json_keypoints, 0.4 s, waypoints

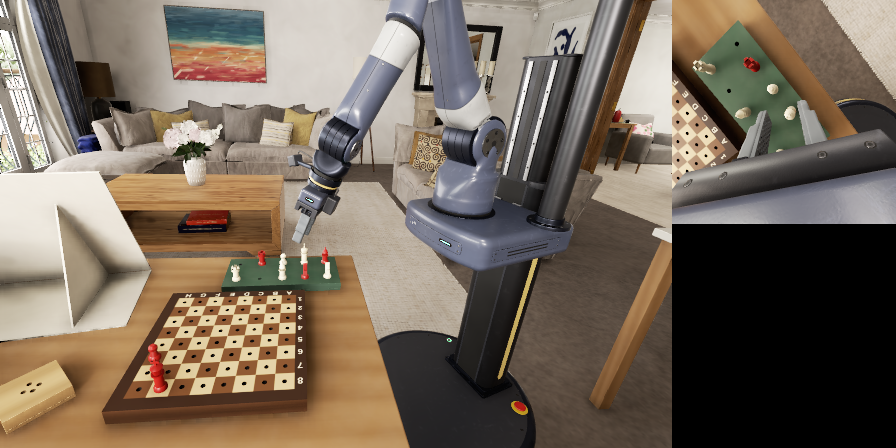R 471 -44 875, 27 -23 -93, -65 -76 0, 36. Base. Camera 683 601 1182, -38 -84 -39, -92 40 4
{"arm": {"points": [437.6, -16.5, 987.5, 488.6, -23.0, 875.6, 452.5, -65.3, 875.4]}, "base": [0.0, 0.0, 0.000]}

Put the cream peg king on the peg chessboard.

{"arm": {"points": [437.2, -18.0, 939.9, 486.9, -24.4, 827.4, 450.5, -66.4, 827.4]}, "base": [0.0, -0.2, 0.000]}
